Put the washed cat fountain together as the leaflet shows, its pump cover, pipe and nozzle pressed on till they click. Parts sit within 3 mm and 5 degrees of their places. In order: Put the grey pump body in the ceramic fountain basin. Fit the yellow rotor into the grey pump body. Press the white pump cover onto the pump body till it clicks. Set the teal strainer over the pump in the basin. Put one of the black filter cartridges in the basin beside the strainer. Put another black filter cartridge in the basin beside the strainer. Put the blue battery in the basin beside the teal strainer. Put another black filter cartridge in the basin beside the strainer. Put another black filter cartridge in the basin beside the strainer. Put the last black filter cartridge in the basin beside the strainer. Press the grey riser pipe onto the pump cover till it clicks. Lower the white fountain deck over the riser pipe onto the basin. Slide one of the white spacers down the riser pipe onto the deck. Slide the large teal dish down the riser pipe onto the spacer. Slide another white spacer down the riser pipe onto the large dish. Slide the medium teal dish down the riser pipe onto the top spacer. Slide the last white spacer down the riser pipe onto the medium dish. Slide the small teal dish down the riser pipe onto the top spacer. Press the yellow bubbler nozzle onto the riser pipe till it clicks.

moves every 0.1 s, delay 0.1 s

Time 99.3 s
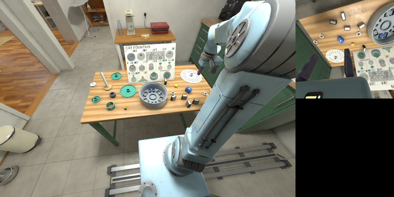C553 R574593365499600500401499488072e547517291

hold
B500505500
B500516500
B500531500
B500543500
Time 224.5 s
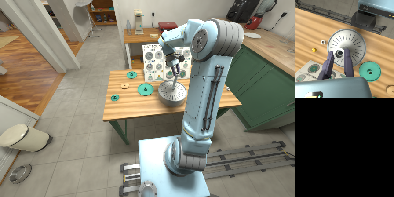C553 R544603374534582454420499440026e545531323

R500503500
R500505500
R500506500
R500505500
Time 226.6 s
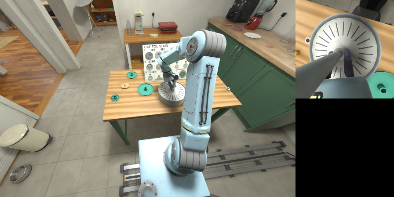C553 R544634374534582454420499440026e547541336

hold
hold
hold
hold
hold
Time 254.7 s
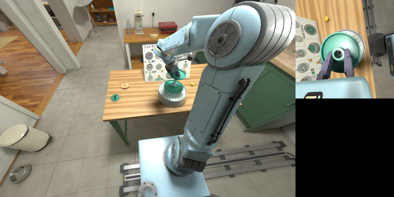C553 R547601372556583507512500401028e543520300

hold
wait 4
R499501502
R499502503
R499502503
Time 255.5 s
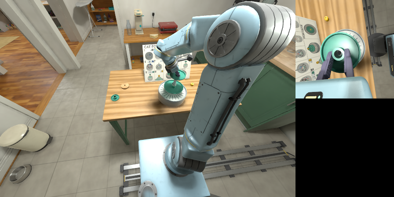C553 R547601372556583507512500401028e543520301

R499501503
R499501502
R500502501
R500504500
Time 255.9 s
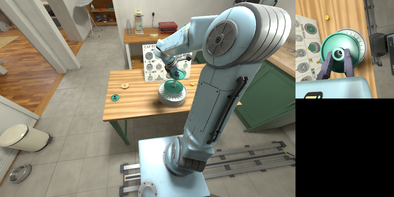C553 R547602373556583507512500401028e543521302

R500506500
R500506500
R500504500
R500502500
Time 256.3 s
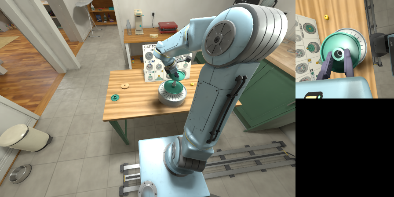C553 R547604373556583507512500401028e543521303

hold
hold
R500507500
R500515500
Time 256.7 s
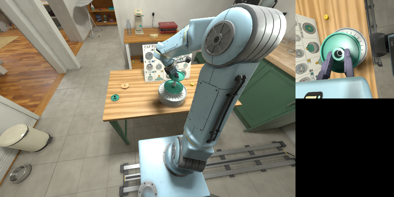C553 R547605373556583507512500401028e543521304

R500523500e505506513
R500527500
R500525500
R499519500
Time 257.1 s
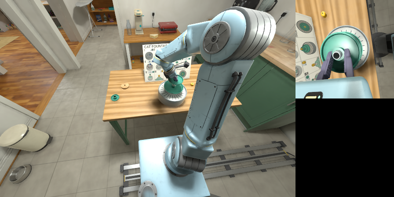C553 R547615373556583506512500401028e544524310

R499513499501500500500
R500509500
R500504500
hold
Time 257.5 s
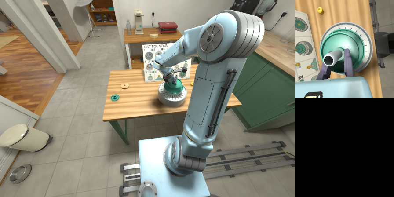C553 R546620373556582507512501401028e544525313

hold
R501501500500500500510
R501501500500500500508
hold
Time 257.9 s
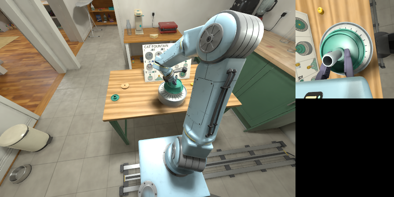C553 R547621373556582507512501401036e544525312

R500500500
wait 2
R500492499
R500482498
R500469498
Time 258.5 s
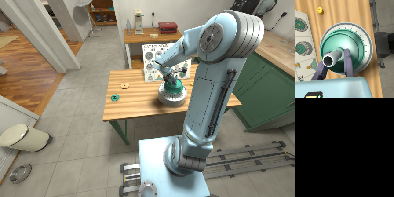C553 R547618373556582507512501401036e544524310

R503461500
R514466502
R527478503499500500504
R544493506
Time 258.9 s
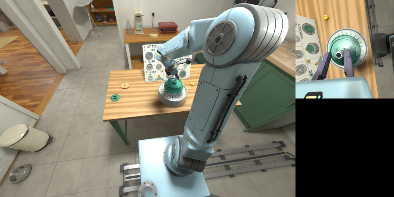C553 R551604373556582507512501401036e545520301

R554505507
R559514508
R559519508e524507512
R561522508
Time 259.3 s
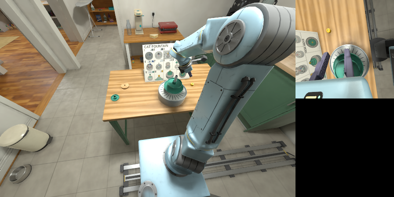C553 R578608377556583507512500401040e553522303

R560523508
R558523508
R559523508
R560523508
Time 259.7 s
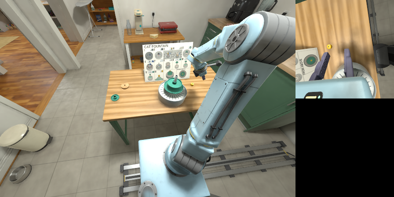C553 R604618380556583507512500401040e564527311

R560523509500500500500
R559523509e535522516
R560524508e537525514
R559523508e536526513
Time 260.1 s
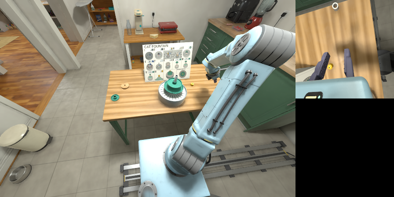C553 R628627383556583506511500401040e579537318

R559523509e536529513
R559523509e535532512
R556523508e534533510
R550522508e531533509
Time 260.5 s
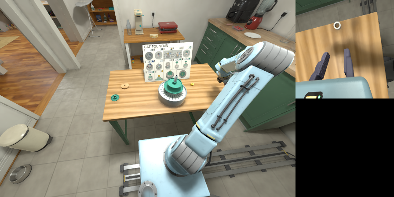C553 R654637386556583506511500401040e595551323

R543521507e526531508
R531519505e520527506
R521517504
R510515503
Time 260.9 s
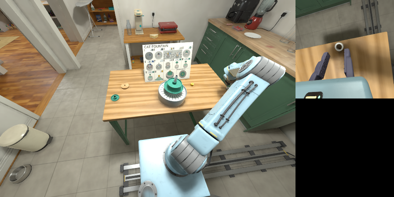C553 R671646388556583506511500401040e604562325

R503513502
R499508501
hold
hold
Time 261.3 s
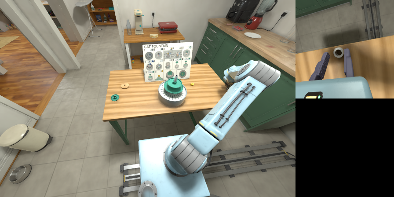C553 R672651388556583507511501401040e605565327

hold
hold
R500506502499499500500
R500512503
R500515503500500499500
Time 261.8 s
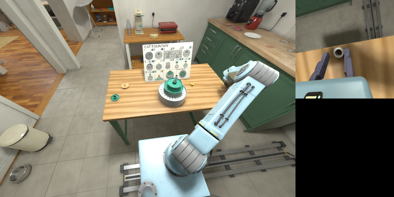C553 R672653389556583507512500401040e606567328

R500512502
R500506501500500500500
R500502500
hold
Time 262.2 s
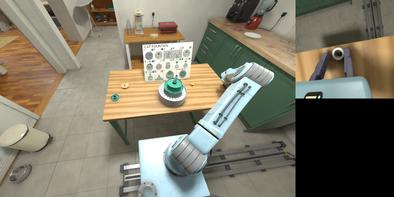C553 R672656390556582507512500401040e606568329

hold
R500500500500500500479
hold
hold
hold
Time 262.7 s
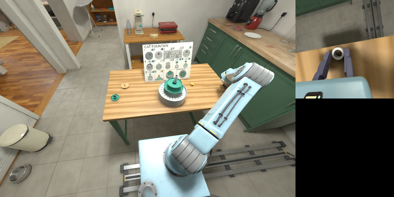C553 R672656390556582507512500401028e606568329

hold
hold
hold
hold
R498493500
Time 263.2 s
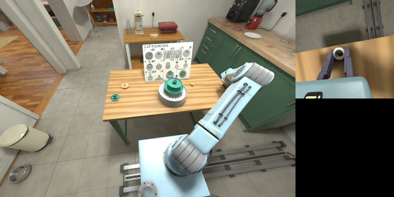C553 R672656390556582507512500401027e606568329

R494485499
R480477497
R464474495
R452472493
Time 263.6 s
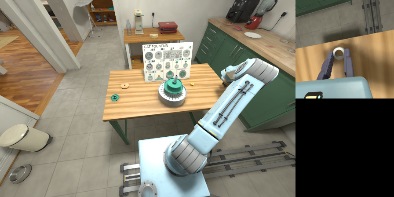C553 R661646388557582507512500401027e600559327

R447473492e469462490
R443473492e467464488
R441474491e465467488
R441475491e464470487
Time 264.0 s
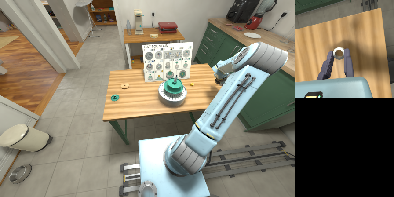C553 R636634385557582507513500401027e585543322

R442475491e466473486
R441475491
R440475491
R440475492
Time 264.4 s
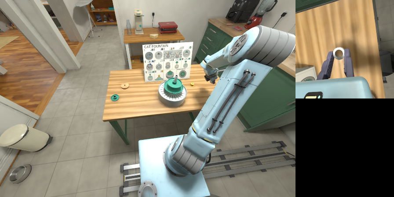C553 R610623381557582507512500401027e569531315

R440475492
R441475492
R442475491
R440475491500501500500
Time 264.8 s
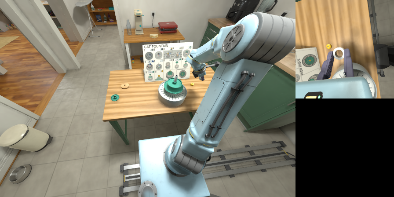C553 R588613378557582507513500401027e556524307

R441475492
R443476492
R445478492
R451482493
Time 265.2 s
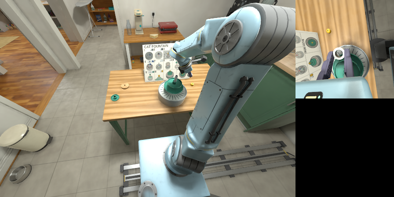C553 R563603375557582507512500401027e546520300

R457486495e491498497
R468493496
R480501497
R488507499
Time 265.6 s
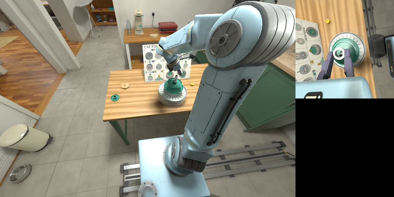C553 R548599373557582506512499401027e543520300

R497510500
R500507500
hold
R500500500
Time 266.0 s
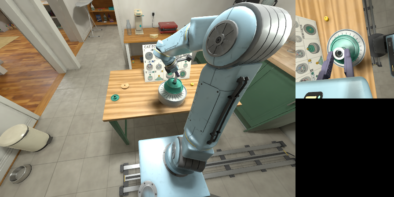C553 R547602372557582506512499401027e543520301

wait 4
R500501501
R499502503
R499503503
R500503501
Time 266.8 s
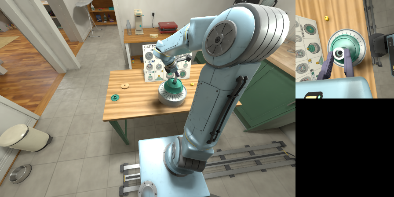C553 R547603373557582506512499401027e543521302

R501504500
R500505500
R500505501
R500504500
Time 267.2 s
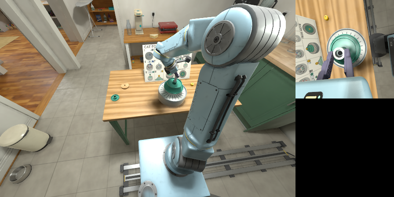C553 R547605373557582506512499401027e543521304

R500503500
hold
hold
hold
R500507500
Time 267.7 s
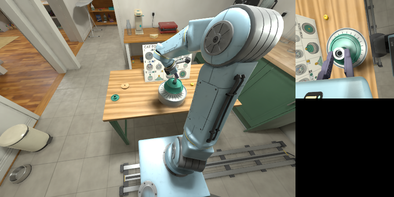C553 R547606373557582506512499401027e543521304

R500516500
R500520500
R499519499
R499515499
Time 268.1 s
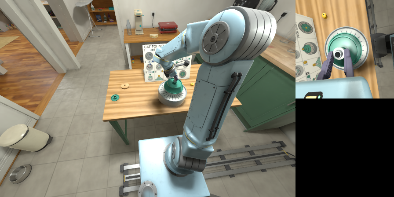C553 R547612373557582506511499401027e543523308

R500511500
hold
R500502500
hold
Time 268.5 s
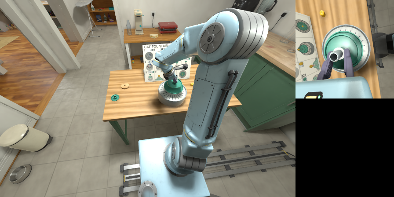C553 R547616373557582506512499401027e543524310

hold
R500502500500500501510
R500502500500500501509
hold
hold
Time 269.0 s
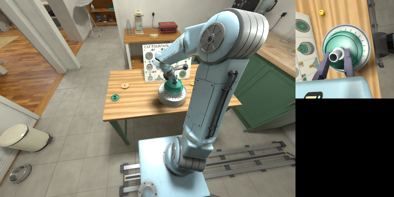C553 R547616373556582506512500401036e543524310

hold
hold
R500493499
R498487498
R489489498
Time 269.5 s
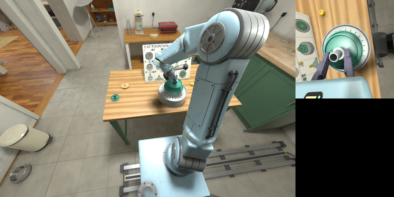C553 R547614373556582506511500401036e543523307

R476496499499500500504
R460504498
R448510497
R443514497e481513524
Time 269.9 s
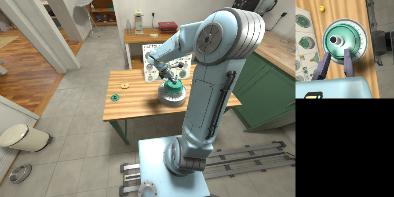C553 R530614372556583506512499401036e537525312

R441517497
R440518497
R437519497
R438519497
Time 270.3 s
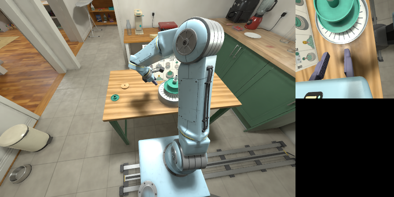C553 R507621370556582505511498401040e525533323

R439518497
R440518496501500500500e462527519
R439518496
R440518497
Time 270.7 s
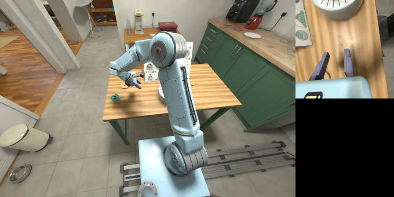C553 R476630369557582505511499401040e508545331

R440518497
R441519497
R443519497
R448518497500499500500e460537499
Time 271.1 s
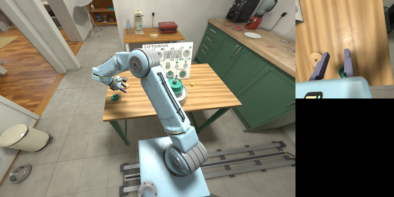C553 R450638367557582505511499401040e487560333

R455517497
R468516498
R478516499
R490515500
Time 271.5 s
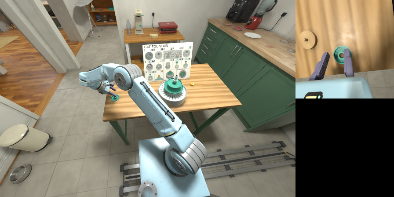C553 R436645366557582505512498401040e475573331

R497512500
R500507500
hold
hold
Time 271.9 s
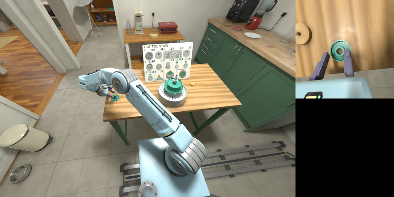C553 R434649366557582506512499401040e474575332

hold
hold
R502505500
R503511501500500501500
R502513502
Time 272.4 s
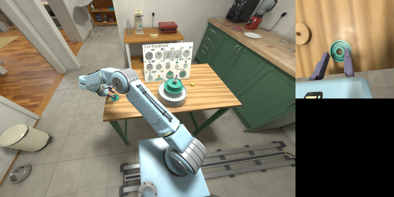C553 R435651366557582506512499401040e474576333

R500511501
R500507500
R500502500
hold
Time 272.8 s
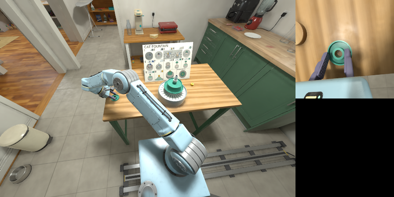C553 R435654367556582506512499401040e474577333

hold
R500500500500500500479
hold
hold
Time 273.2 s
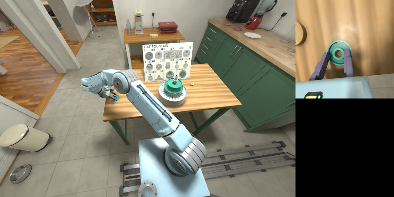C553 R435654367556582506512499401034e474577333

hold
hold
hold
hold
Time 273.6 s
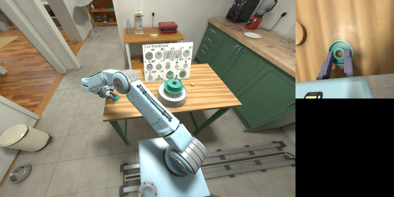C553 R435654367556582506512499401028e474577333

hold
R502492500
R507483501
R521475502
R536470502e533463504
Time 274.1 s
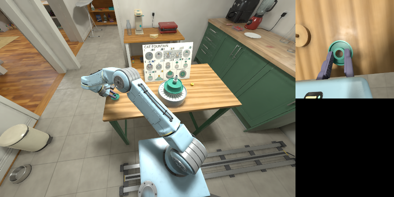C553 R439648367556582506512499401028e478571333

R548467502e542458504
R554466503e545456499
R555467503e545458495
R556468502e545461491
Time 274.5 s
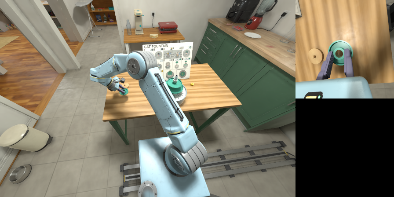C553 R465631368556583506512499401028e498552333

R557468502e544463486
R557468502e542466482
R557468503
R557468503
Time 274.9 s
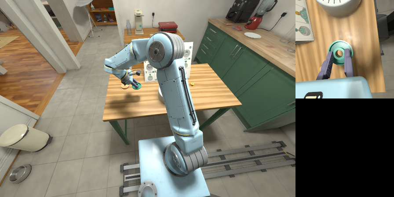C553 R487619369556583506512499401028e517536325

R557468502
R557468503
R558468503
R558468503
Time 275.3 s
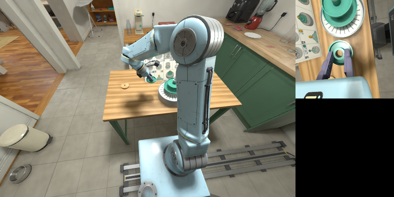C553 R512605371556583506512499401028e531525311

R557470502
R556474503
R553480502
R546489502
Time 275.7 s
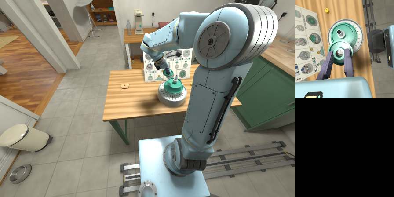C553 R537594372555583506512499401028e539519299

R533503502
R521515501
R509518501
R502515500e505502508
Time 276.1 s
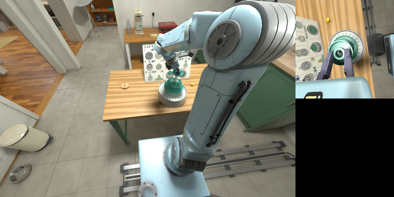C553 R547598372556583506512499401028e541519298

R500508500
hold
R499500500
hold
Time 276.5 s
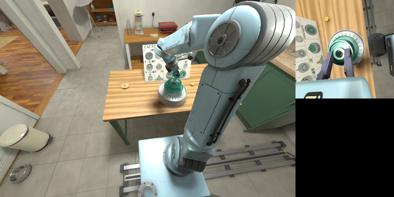C553 R547600372556583507512500401028e542520299

hold
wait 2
R499501502
R499502503
R499503503
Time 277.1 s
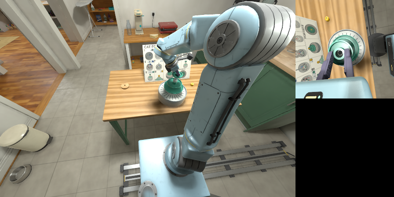C553 R547601373556583506512500401028e542520300

R499502501
R499503501
R500505500
R500506500
